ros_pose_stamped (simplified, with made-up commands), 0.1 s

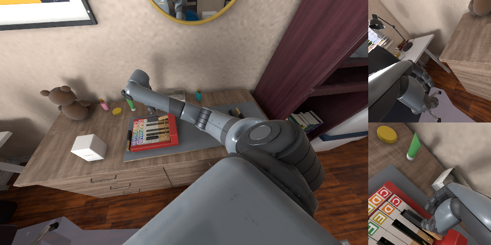R 628 -224 115, -41 9 -91, 80 -43 -41, 21, tips 16 28 124, 25 65 125, 6 65 125, -13 40 67. L 438 454 176, 2 -1 -100, -90 -43 -1, 23, tips 17 -27 124, 25 -67 125, 6 -67 125, -14 -68 121. Base. Head -38 52. Camera 109 -81 649, 49 -36 -79, -61 -79 -2
right_pose: {position: {x: 0.6275, y: -0.2243, z: 0.1154}, orientation: {x: -0.831, y: -0.513, z: 0.156, w: 0.150}}
right_gripper: {position: 0.0209}
right_thumb: {thumb_x: 0.0164, thumb_y: 0.0280, thumb_z: 0.1239}
right_index: {index_x: 0.0252, index_y: 0.0655, index_z: 0.1248}
right_middle: {middle_x: 0.0056, middle_y: 0.0653, middle_z: 0.1245}
right_ring: {ring_x: -0.0131, ring_y: 0.0403, ring_z: 0.0666}
left_pose: {position: {x: 0.4382, y: 0.4541, z: 0.1764}, orientation: {x: -0.846, y: 0.534, z: -0.011, w: 0.000}}
left_gripper: {position: 0.0233}
left_thumb: {thumb_x: 0.0172, thumb_y: -0.0269, thumb_z: 0.1237}
left_index: {index_x: 0.0253, index_y: -0.0668, index_z: 0.1245}
left_middle: {middle_x: 0.0056, middle_y: -0.0667, middle_z: 0.1246}
left_ring: {ring_x: -0.0144, ring_y: -0.0676, ring_z: 0.1211}
base: {forward: 0.0000, left: 0.0000, turn_left: 0.000}
head: {pan: -0.655, tilt: 0.902}

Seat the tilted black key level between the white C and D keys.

right_pose: {position: {x: 0.6261, y: -0.2225, z: 0.1138}, orientation: {x: -0.833, y: -0.512, z: 0.156, w: 0.140}}
right_thumb: {thumb_x: 0.0165, thumb_y: 0.0281, thumb_z: 0.1240}
right_index: {index_x: 0.0249, index_y: 0.0657, index_z: 0.1249}
right_middle: {middle_x: 0.0056, middle_y: 0.0654, middle_z: 0.1245}
right_ring: {ring_x: -0.0132, ring_y: 0.0404, ring_z: 0.0671}
left_pose: {position: {x: 0.4386, y: 0.4540, z: 0.1764}, orientation: {x: -0.846, y: 0.534, z: -0.011, w: 0.000}}
left_gripper: {position: 0.0235}
left_thumb: {thumb_x: 0.0172, thumb_y: -0.0266, thumb_z: 0.1237}
left_index: {index_x: 0.0254, index_y: -0.0665, index_z: 0.1249}
left_middle: {middle_x: 0.0056, middle_y: -0.0668, middle_z: 0.1247}
left_ring: {ring_x: -0.0149, ring_y: -0.0680, ring_z: 0.1212}
base: {forward: 0.0000, left: 0.0002, turn_left: 0.000}
